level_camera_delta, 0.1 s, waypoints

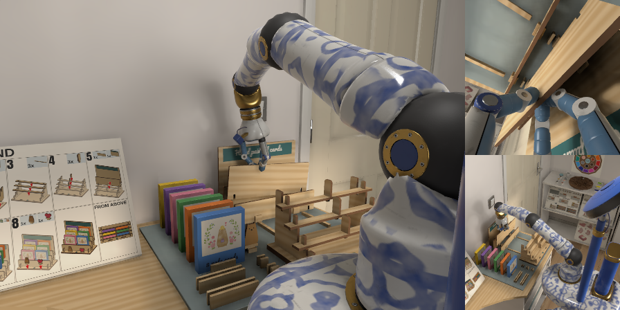R 78 218 946, 17 98 14, -49 -4 87, 0, tips 0 -12 145, 3 3 145, -6 3 144. Base. Camera 382, 0 19 98, 100 1 0

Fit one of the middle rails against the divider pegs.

R509481492499499499528t500525484i472482471m529484474 B500501500
